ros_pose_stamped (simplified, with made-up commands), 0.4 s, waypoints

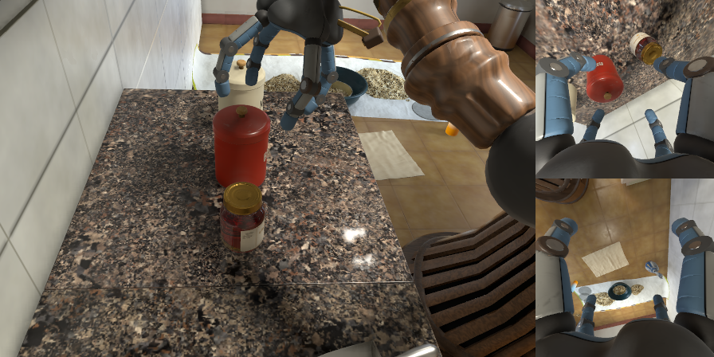R 530 -452 265, 10 0 -100, 71 -70 7, 195, tips 0 -110 179, 109 0 179, 0 109 179, -109 0 179. L 708 280 215, 27 24 -93, -52 85 7, 135, tips 0 77 178, 77 0 178, 0 -77 179, -77 0 179. Camera 628 849 554, 9 -74 -67, -98 -18 6
right_pose: {position: {x: 0.5303, y: -0.4517, z: 0.2647}, orientation: {x: 0.922, y: 0.385, z: 0.046, w: 0.019}}
right_gripper: {position: 0.1954}
right_thumb: {thumb_x: 0.0000, thumb_y: -0.1096, thumb_z: 0.1789}
right_index: {index_x: 0.1094, index_y: 0.0000, index_z: 0.1790}
right_middle: {middle_x: 0.0000, middle_y: 0.1094, middle_z: 0.1790}
right_ring: {ring_x: -0.1094, ring_y: 0.0000, ring_z: 0.1790}
left_pose: {position: {x: 0.7081, y: 0.2797, z: 0.2152}, orientation: {x: -0.262, y: 0.947, z: 0.083, w: 0.165}}
left_gripper: {position: 0.1348}
left_thumb: {thumb_x: 0.0000, thumb_y: 0.0775, thumb_z: 0.1783}
left_index: {index_x: 0.0770, index_y: 0.0003, index_z: 0.1785}
left_middle: {middle_x: 0.0002, middle_y: -0.0770, middle_z: 0.1786}
left_ring: {ring_x: -0.0773, ring_y: -0.0001, ring_z: 0.1787}

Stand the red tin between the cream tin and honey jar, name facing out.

right_pose: {position: {x: 0.5306, y: -0.4518, z: 0.2645}, orientation: {x: 0.922, y: 0.385, z: 0.046, w: 0.019}}
left_pose: {position: {x: 0.6706, y: 0.3144, z: 0.2301}, orientation: {x: -0.255, y: 0.946, z: 0.053, w: 0.192}}
left_gripper: {position: 0.1344}
left_thumb: {thumb_x: 0.0000, thumb_y: 0.0777, thumb_z: 0.1783}
left_index: {index_x: 0.0774, index_y: 0.0003, index_z: 0.1785}
left_middle: {middle_x: 0.0002, middle_y: -0.0773, middle_z: 0.1786}
left_ring: {ring_x: -0.0776, ring_y: -0.0001, ring_z: 0.1787}
